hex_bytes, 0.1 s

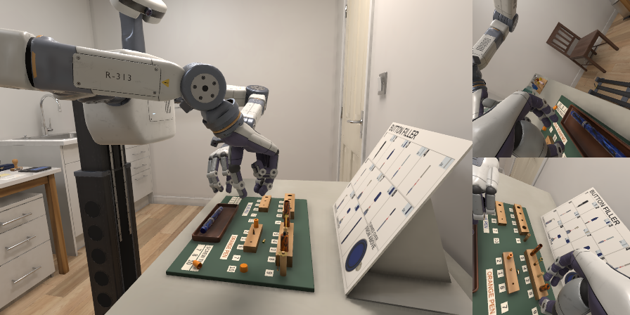R 26 161 511, 0 100 0, 85 0 53, 24, tips 15 27 124, 24 67 125, 6 66 125, -10 40 66, -21 39 60. L -41 214 704, 6 91 -42, 56 31 77, 30, tips 15 -24 124, 24 -69 126, 6 -69 125, -10 -40 66, -22 -39 60. Base. Camera 1121, -1 18 98, 100 3 0

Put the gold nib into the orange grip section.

800800800800800800BFA80080080080080080080080080080080080080080080078680B7F28756C88AAB02800800800800800800800800800800800800800800800800800800
